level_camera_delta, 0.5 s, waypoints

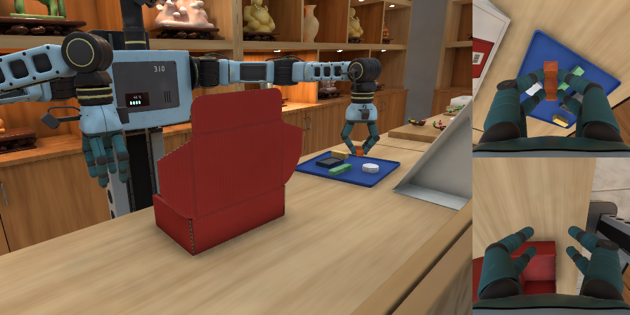R -256 191 576, 0 100 0, -60 0 80, 50, tips 18 -33 131, 19 33 131, -19 33 131, -19 -33 131. L 351 247 896, 0 100 0, -97 0 24, 14, tips 19 14 130, 19 -16 131, -19 -15 131, -19 15 131. Base. Camera 342, -1 28 96, 100 4 0

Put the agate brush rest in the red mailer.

R500500500500500500501i500500500m500500500r500500500 L340480438500436500486t500487495i500522490m500522490r500479490
